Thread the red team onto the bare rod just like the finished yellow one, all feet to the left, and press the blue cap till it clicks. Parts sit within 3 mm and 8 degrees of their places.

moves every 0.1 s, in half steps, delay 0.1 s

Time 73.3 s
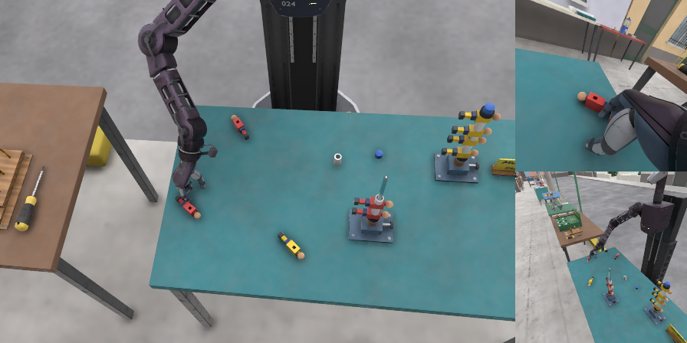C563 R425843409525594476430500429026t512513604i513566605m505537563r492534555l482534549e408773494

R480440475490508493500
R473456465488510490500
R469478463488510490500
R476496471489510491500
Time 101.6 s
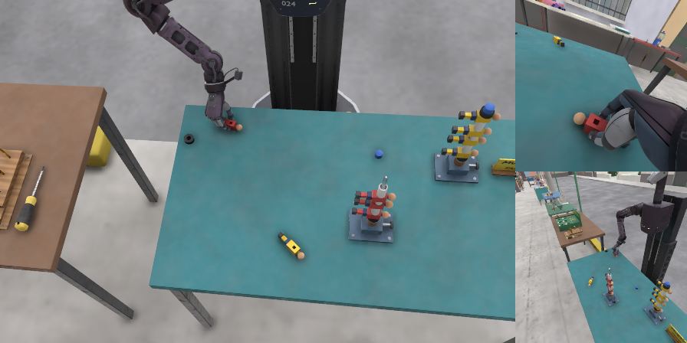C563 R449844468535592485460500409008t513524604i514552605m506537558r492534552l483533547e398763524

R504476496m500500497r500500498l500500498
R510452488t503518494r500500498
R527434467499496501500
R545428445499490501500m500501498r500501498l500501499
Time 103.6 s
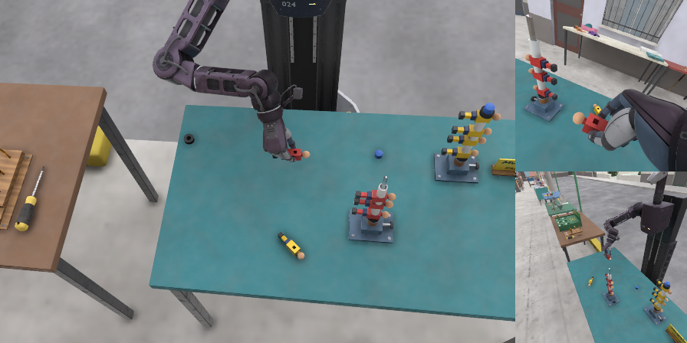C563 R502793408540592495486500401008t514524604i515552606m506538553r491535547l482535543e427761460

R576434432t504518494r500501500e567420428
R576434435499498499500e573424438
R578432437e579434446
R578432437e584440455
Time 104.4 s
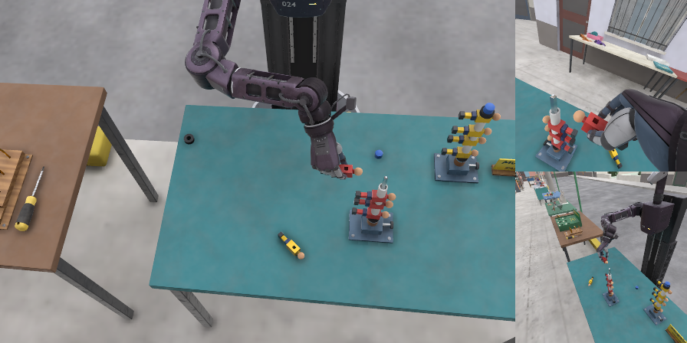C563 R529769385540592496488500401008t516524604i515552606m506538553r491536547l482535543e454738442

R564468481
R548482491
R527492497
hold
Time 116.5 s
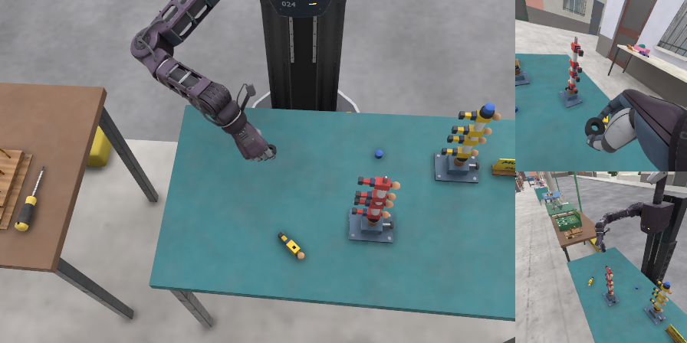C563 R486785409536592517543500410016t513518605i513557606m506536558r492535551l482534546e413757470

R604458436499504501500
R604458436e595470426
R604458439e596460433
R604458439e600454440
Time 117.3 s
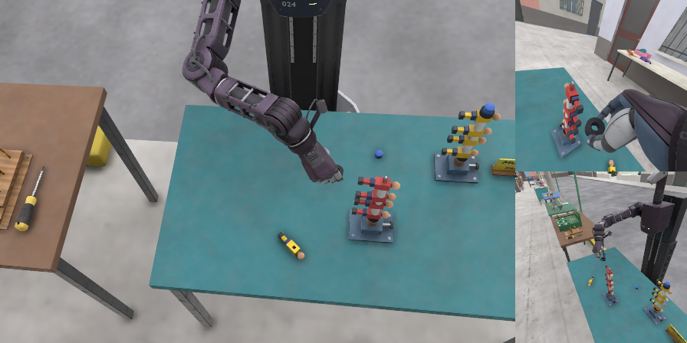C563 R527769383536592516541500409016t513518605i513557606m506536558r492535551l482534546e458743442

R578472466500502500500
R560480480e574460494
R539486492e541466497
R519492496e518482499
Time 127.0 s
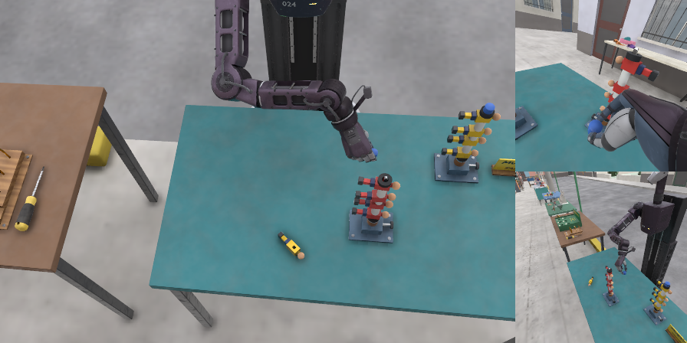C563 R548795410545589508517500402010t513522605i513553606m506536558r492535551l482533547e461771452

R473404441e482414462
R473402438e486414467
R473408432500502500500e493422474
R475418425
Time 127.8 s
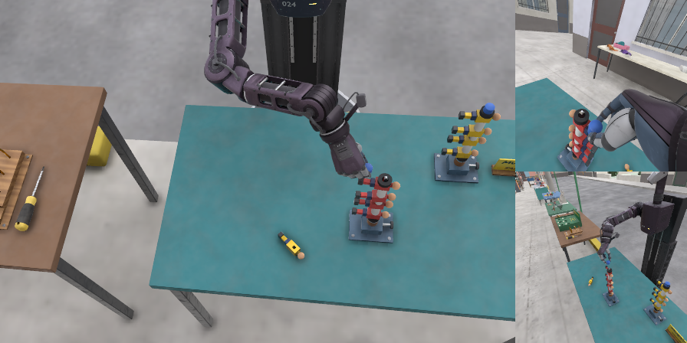C563 R540764381545589507515501401010t513522605i513553606m506536558r492535551l482533547e464743441

R526490484497502500500
R519494496
hold
hold
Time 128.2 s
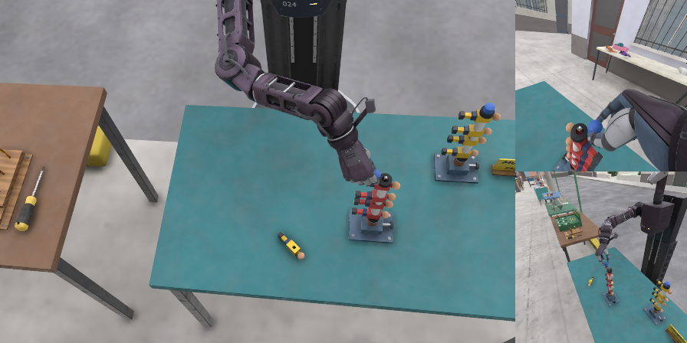C563 R543763379545589506515500401010t513522605i513553606m506536558r492535551l482533547e469741441

hold
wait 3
R501500504
hold
hold
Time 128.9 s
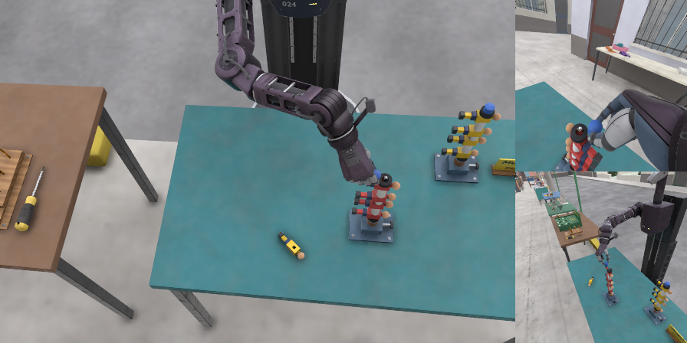C563 R543763379545589506515499401010t513522605i513553606m506536558r492535551l482533547e469742441

hold
R513498505
R524500505501500501500
R532502508e526488498
R531504507e523486498
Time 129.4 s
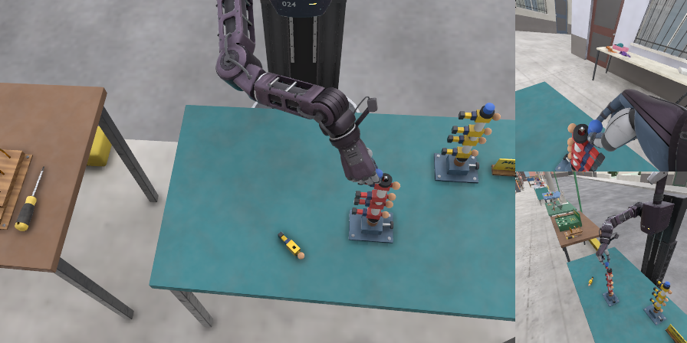C563 R546763379545589507515500401010t513522605i513553606m506536558r492535551l482533547e472741441

R525506507e513486499
R515510505e506492500
R508514503e501500501
R503514503e496500501
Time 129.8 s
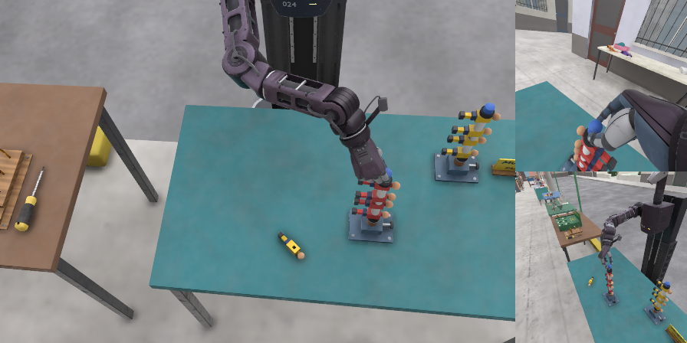C563 R550765380544589507515500401010t513522605i513553606m506536558r492535551l482533547e473739441

R501514501e499498499
R500512503e496496498
Re499498499
Rt499505499m500501499l500501499
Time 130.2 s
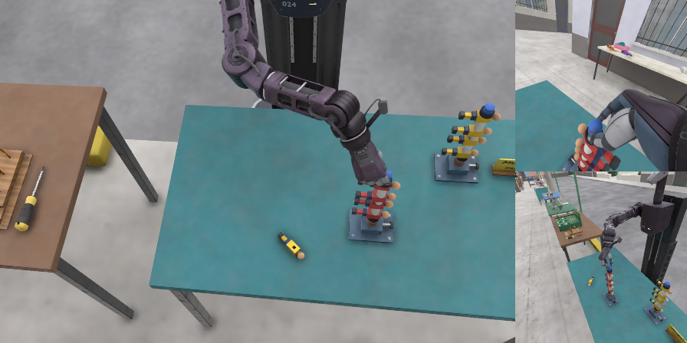C563 R550768380544589507515500401010t513522604i513553606m506536558r492535551l482533547e473739441

hold
hold
R501500501t500503499i500496499
Rt500501500i500499500
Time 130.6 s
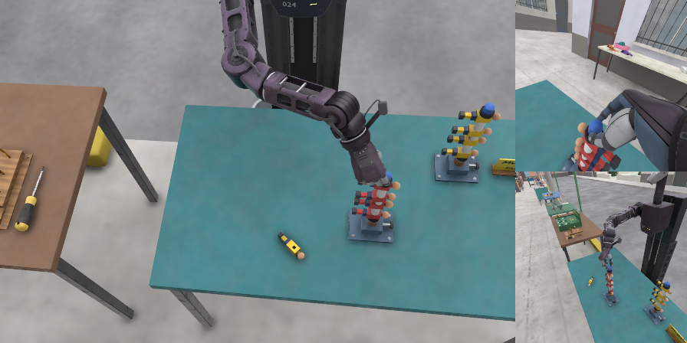C563 R550768380544589507515500401011t512522604i513553606m506537557r492535551l482534546e473739441

Rt501499500i500501500
Rt501497500i500503500
Rt501495500i500505500
Rt500494500i500508499m500500502r500500502l500499502
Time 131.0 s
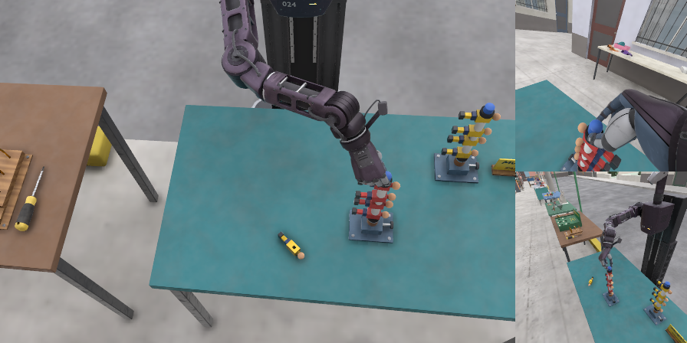C563 R550768380544589507515500401014t513520604i513556606m506537557r492535551l482534546e473739441

Rt500498500i500506499
Ri500503500l501499502
R500494503t500501500m499499503r500500502l501499502
R500476503i500499500l500500501e496478498
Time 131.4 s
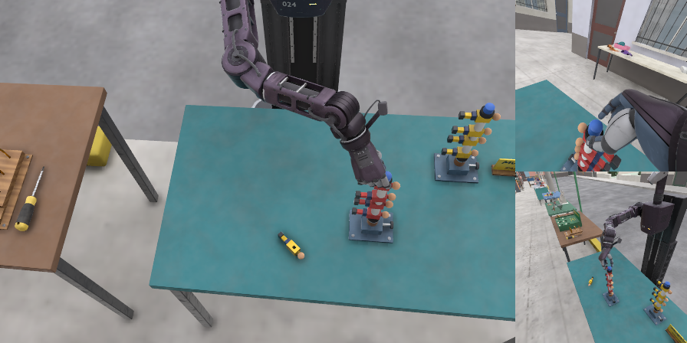C563 R550768380544589507515500401021t513517604i513562606m506537559r492535553l482533548e473739441

R501460501r500500502l500500501e497458497
R501464501m500500501l500500501
Rr500499501
hold
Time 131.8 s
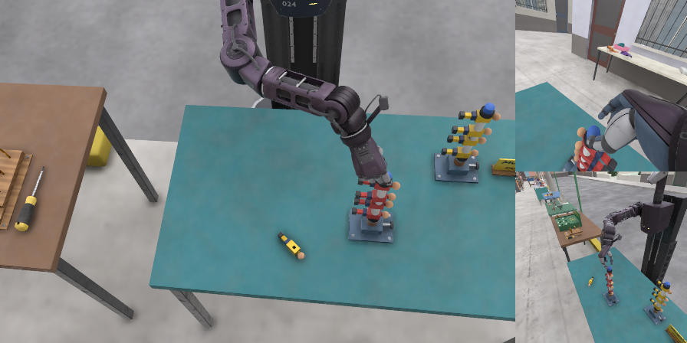C563 R550762380544589506514500401019t513517604i513561605m505536562r492534555l482533550e472733440

hold
hold
Rt504502500i500503500m500500501
Rt524514498i500513500m500500512r500500504l500500501
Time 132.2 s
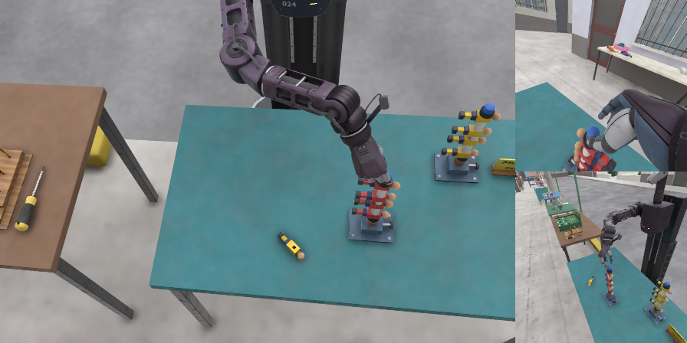C563 R550762380544589507515500401019t513517604i513561605m505536562r492534555l482533550e472733440

Rt540531488i503539492m498524538r498508529l500500512
Rt538546474i506547483m498568537r494543545l494518534
Rt516552464i507541478m499585512r493580525l484555530
Rt495542469i507522483m501563488r495573500l482564510
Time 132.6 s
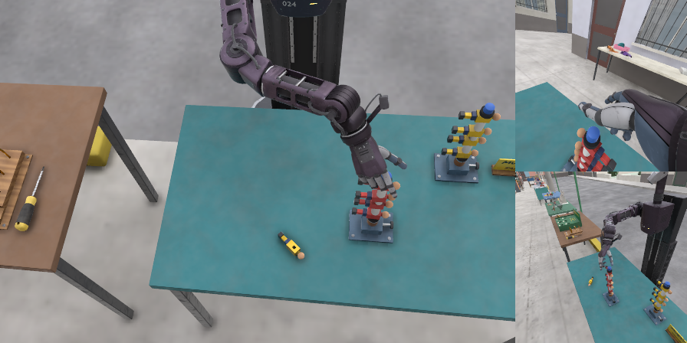C563 R550762380544589507515500401026t558554588i517605595m503580607r488557598l480540577e472733440

Rt488524482r500541485l489548489
Rt492508496i502500499m500506495l498518489
Rt497495505i496485513m499482510r501496503
Rt495482510i492457522m499442512r502464513l503483510
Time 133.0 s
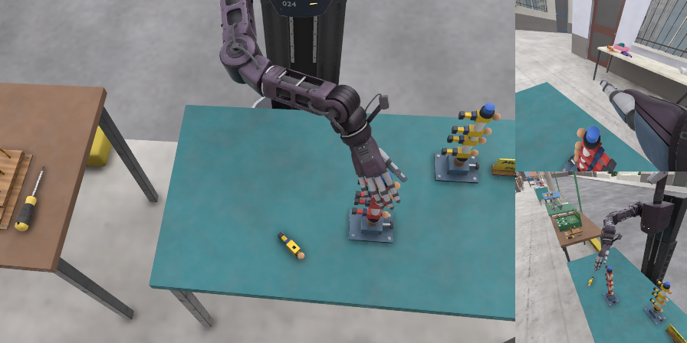C563 R550762380544589507515500401022t550585564i521616586m504623592r486616588l466598576e472733440

Rt486471510i493434517m501420483r504428497l510450507
Rt476463501i498442506m502439461r505430466l514438482
Rt477470495i501468497m502473463r504459459l510456465
Rt484480496l507485470
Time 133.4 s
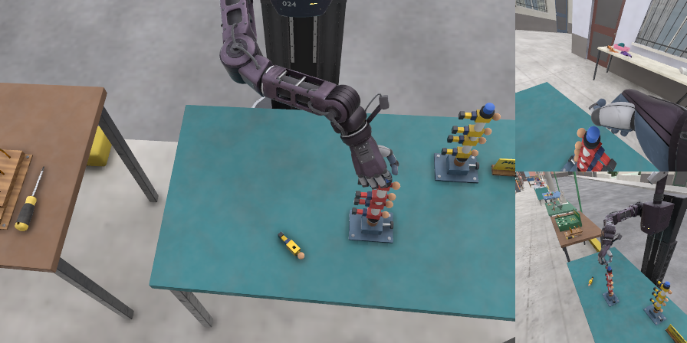C563 R550762380544589507515500401000t527547572i514544606m505538568r491535567l479534564e472733440

Rt493492497i500496499m501499494
Rm500500498r500500495l501500496
R501498504496500498500t498498498
R501496507487500498500
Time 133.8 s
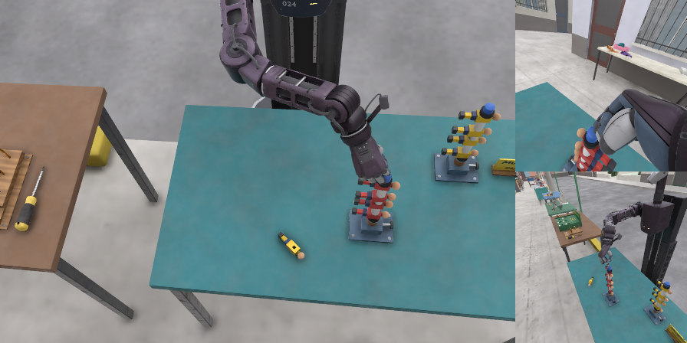C563 R550762380545589506515499401000t520538569i514541605m505537563r491533557l481532551e472733440

R501496510476500500500r500500499l500500499
R501500510465502500500
R501506510466502499500
R501512510473500498500
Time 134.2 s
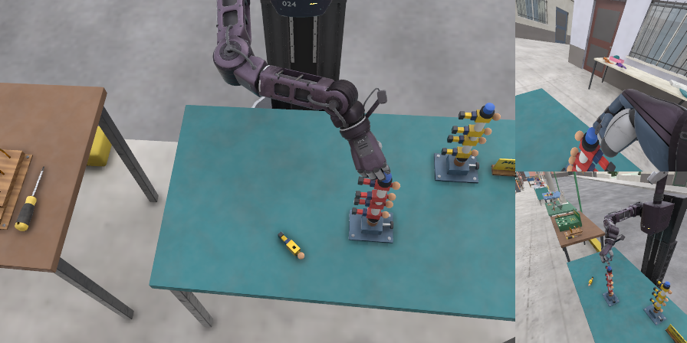C563 R550762381545589491514483402000t518537568i514540605m505537563r491533556l481532550e468735440

R502514509486500499500
R503512506
R503510503497500500500
R503510503
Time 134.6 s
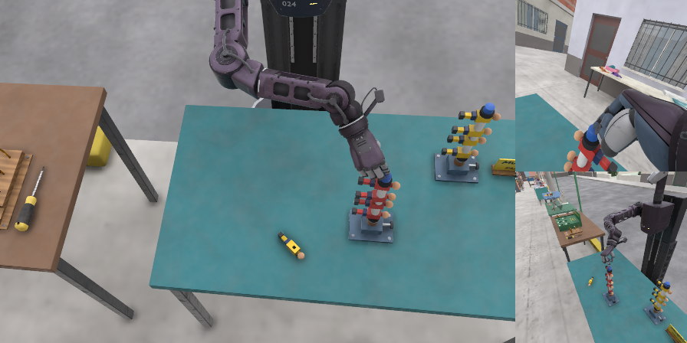C563 R550764381545588483513474404000t518537568i514540605m505537563r491533556l481532550e465738441

R501510501
R501512501
R500516500
R500520500
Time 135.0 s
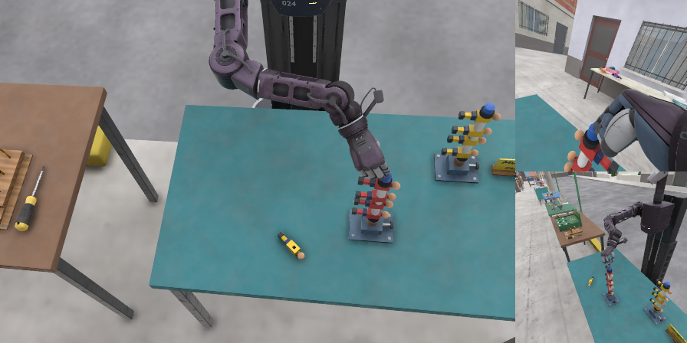C563 R550765382546587482514473405000t518537568i514541605m505537563r491533556l481532550e465739441

R501524499
R501526499
R501528499
R503528497i500498499
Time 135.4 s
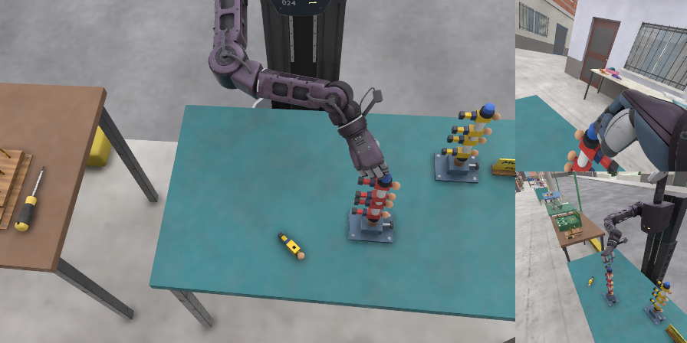C563 R550765382546587481514472405000t518537568i514543605m505537563r491533556l481532550e465740441

hold
Ri500495498
Ri500496499
Ri500496499
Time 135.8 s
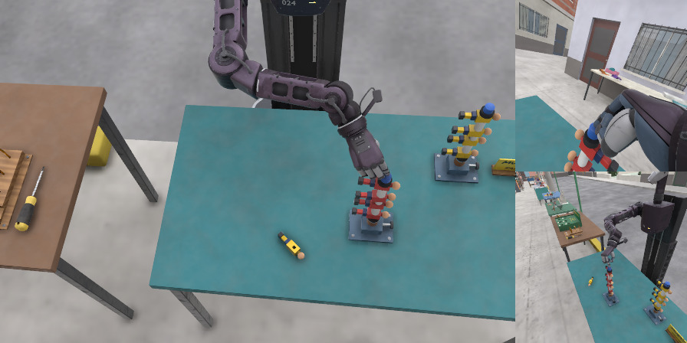C563 R550765382547586481514472405000t518537568i514543605m505537563r491533556l481532550e465740441

R502524496i500496499
R502504496506500503500i501494498e503484497
R496478496508500503500e497470497
R475446499513500502500e479456498
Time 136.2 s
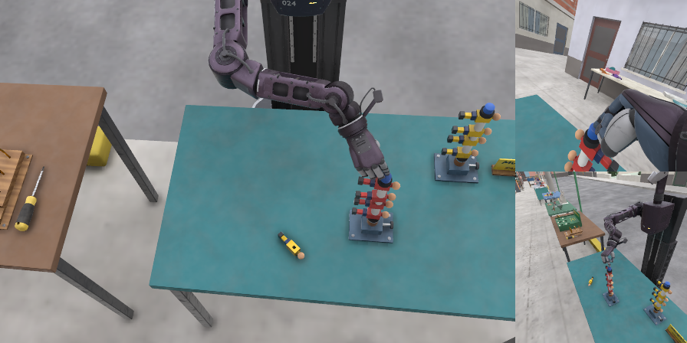C563 R550765381545587483514474404000t518537568i515539604m505537563r491533556l481532550e465738441

R447418511520500501500i500499500e459444500
R423420522527500500500i500501500
R411436528531500501500
R418462524528498501500
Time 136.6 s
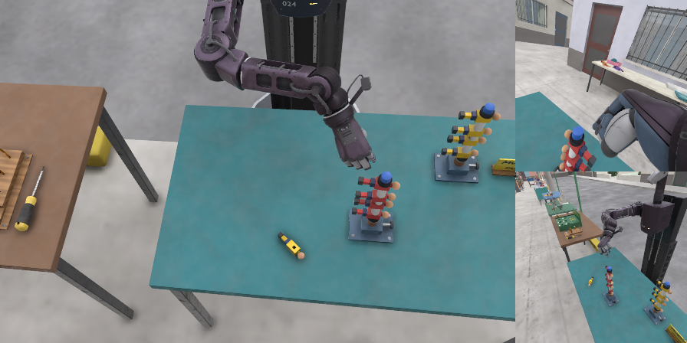C563 R537751385546589497514489402000t518537568i515538604m505537563r491533556l481532550e455729441

R436476519523498501500i499503501
R463490513514500501500i499504501
R486496508507500502500i500501501
R500498503i500501500
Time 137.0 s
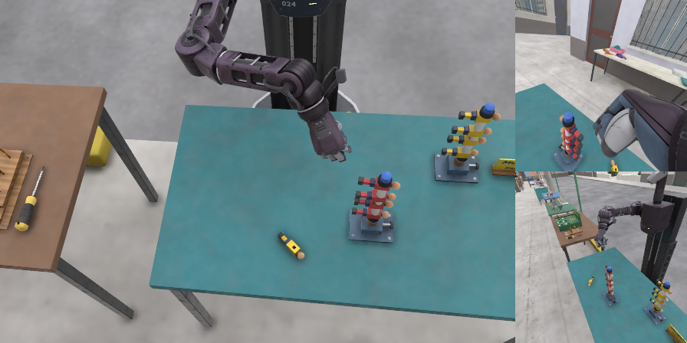C563 R528748387545589506514500401000t518537568i515539604m505537563r491533556l481532550e449727443

hold
hold
Rt499500501i499504501
Rt499498515i498515504
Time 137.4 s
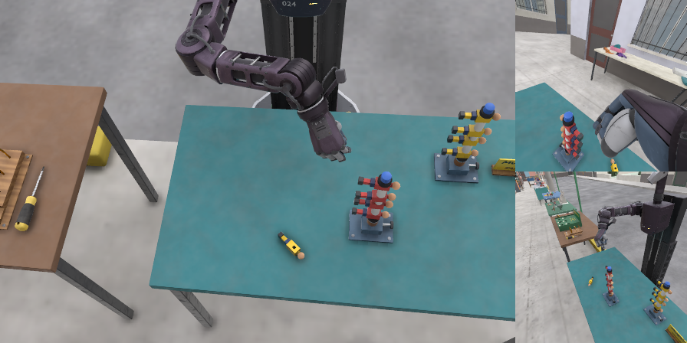C563 R528748387545589507515500401000t518537568i514540604m505537563r491533556l481532550e449727443

Rt497484532i498532504
Rt496464533i499540499l501500500
Rt496456519i500533496
Rt498469505
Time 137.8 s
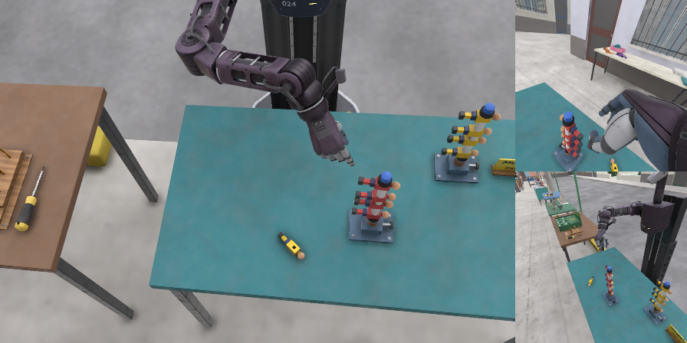C563 R528748387545589507515500401030t514514603i512577607m505537563r491533556l482532550e449727443

Rt499485499
Rt500494499
hold
hold
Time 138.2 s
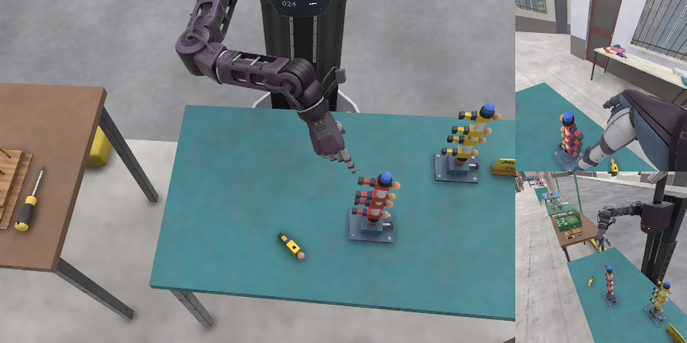C563 R528748387545589507515500401060t513490603i513589604m505537563r491533556l482532550e449727443

hold
hold
hold
hold
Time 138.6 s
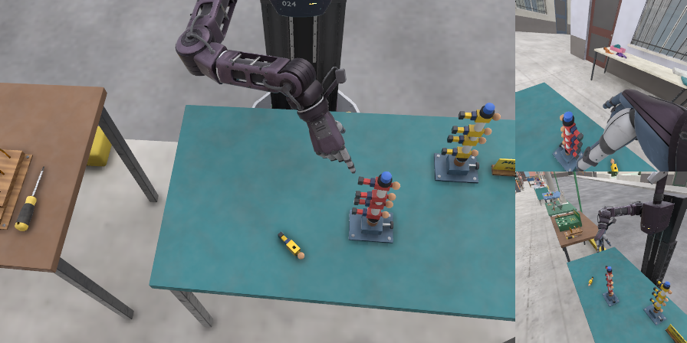C563 R528748387545589507515500401060t513490603i513589604m505537563r491533556l482532550e449727443

hold
hold
hold
hold
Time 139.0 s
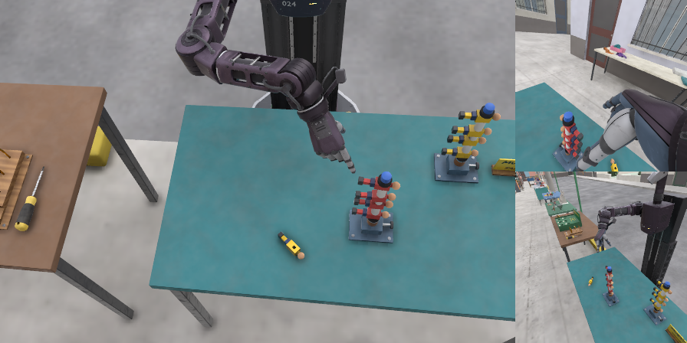C563 R528748387545589507515500401060t513490603i513589604m505537563r491533556l482532550e449727443

done
